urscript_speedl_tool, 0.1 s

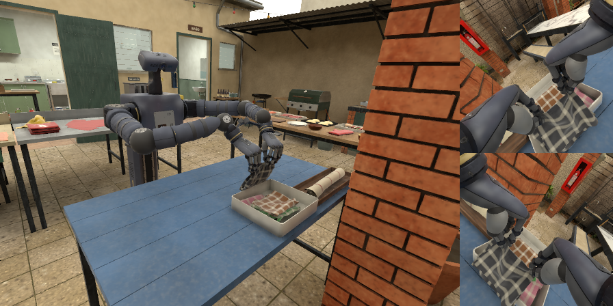R 116 360 884, 17 98 6, 85 -11 -52, 0, tips 14 41 125, 22 51 126, 2 50 127, -13 47 122, -28 49 109. L 182 361 946, -8 98 -16, -47 11 88, 0, tips 16 -37 125, 21 -50 126, 9 -51 127, -13 -47 121, -27 -49 109. Base. Camera 529, 1 32 95, 100 -4 0

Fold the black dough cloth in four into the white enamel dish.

speedl(in_tool([-0.027, 0.071, 0.048, -0.03, 0.01, -0.01]), a=5) # right
rq_move(255) # right
set_thumb([0.000, 0.000, 0.000]) # right
set_index([0.000, 0.000, 0.000]) # right
set_middle([0.000, 0.000, 0.000]) # right
set_ring([0.000, 0.000, 0.000]) # right
set_little([0.000, 0.000, 0.000]) # right
speedl(in_tool([-0.025, -0.073, 0.047, 0.05, 0.03, 0.02]), a=5) # left
rq_move(255) # left
set_thumb([0.000, 0.000, 0.000]) # left
set_index([0.000, 0.000, 0.000]) # left
set_middle([0.000, 0.000, 0.000]) # left
set_ring([0.000, 0.000, 0.000]) # left
set_little([0.000, 0.000, 0.000]) # left
set_base([0.000, 0.000, 0.00])
